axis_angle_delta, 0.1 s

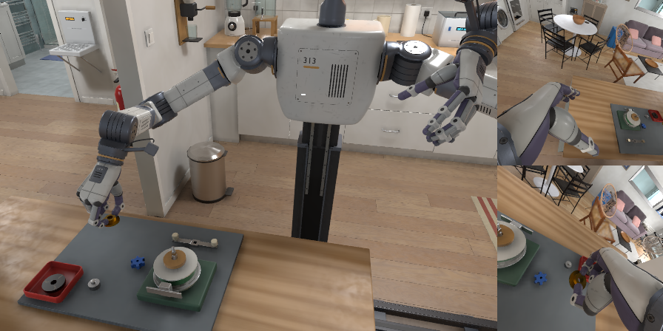R 583 -455 137, 2 -1 -100, 99 -17 2, 9, tips 18 30 107, 18 63 108, 6 45 63, -10 43 56, -22 41 51. L 477 175 425, 10 -73 -67, -94 -30 18, 96, tips 15 12 123, 21 -106 124, 4 -106 125, -13 -107 122, -28 -104 102. Base. Camera 1140 15 702, -82 -20 -54, -22 97 -1

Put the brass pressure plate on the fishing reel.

right position: 1.3 5.3 1.5; rotation: 0.39 0.90 0.21 0.2; gripper: 0.0; thumb: 0.1 0.8 -0.4; index: 0.1 -0.9 -0.4; middle: 0.0 0.0 0.0; ring: 0.0 0.0 0.0; little: 0.1 -0.1 0.1
left position: 0.0 0.1 0.0
base: 0.0 0.0 0.0
